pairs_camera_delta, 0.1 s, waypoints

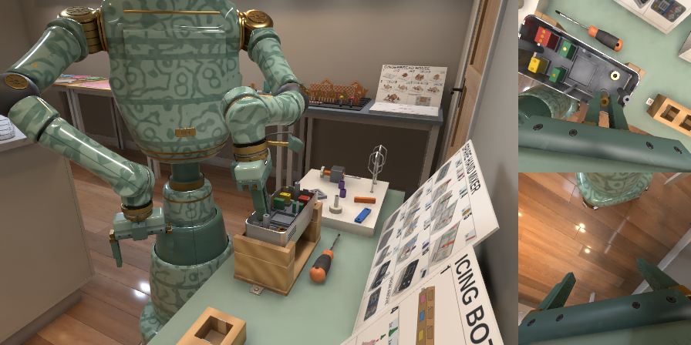R -282 209 822, 0 92 39, 96 -11 27, 110. L 7 80 685, 17 92 36, -21 39 -90, 15. Base. Camera 1283, 0 -92 -38

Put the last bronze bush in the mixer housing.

R: position x=+0 y=+0 z=+0 | L: position x=+1 y=+11 z=+5 rotation rx=-0.4 ry=-0.2 rz=+0.1 grip=-8 | base forward=+0 left=+0 turn_left=+0.0
